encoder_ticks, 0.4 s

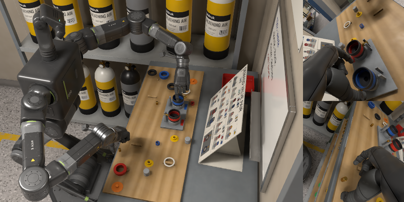R joints 72 66 -80 131 88 -53 -18, 327 -149 884, 0 0 -100, 21 98 0, 47, tips 15 4 124, 15 89 125, 6 44 74, -10 41 66, -22 39 59. L joints 99 42 -101 74 129 -63 -62, 546 178 938, 0 0 -100, -9 100 0, 50, tips 15 -3 125, 15 -91 126, 7 -44 74, -10 -40 66, -21 -39 59. Torso joints 268. Base. Camera 735 -979 2049, -19 68 -70, 97 23 -5
2872,2804,1133,3534,3051,1449,1842,47,15,4,124,15,89,125,6,44,74,-10,41,66,-22,39,59,3173,2521,893,2893,3511,1328,1337,50,15,-3,125,15,-91,126,7,-44,74,-10,-40,66,-21,-39,59,268,0,0,2048

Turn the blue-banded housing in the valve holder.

2872,2803,1133,3533,3051,1450,1841,47,15,5,124,15,89,125,6,43,75,-10,40,65,-21,39,59,3169,2518,891,2891,3510,1332,1332,50,15,-3,125,15,-91,126,7,-44,74,-10,-40,65,-21,-39,59,268,0,0,2048
